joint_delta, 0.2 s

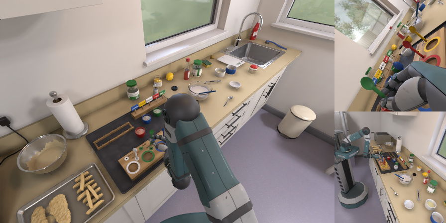R joints -25 54 139 -99 101, 489 232 102, 48 87 6, 86 -46 -19, 4, tips 15 38 125, 24 56 126, 7 57 126. Torso joints 707. Base. Head -2 44. Camera 22 171 752, 71 -2 -70, -3 -100 0

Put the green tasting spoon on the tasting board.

R500528489483500496t501508497i499496499m500497499 B500500500
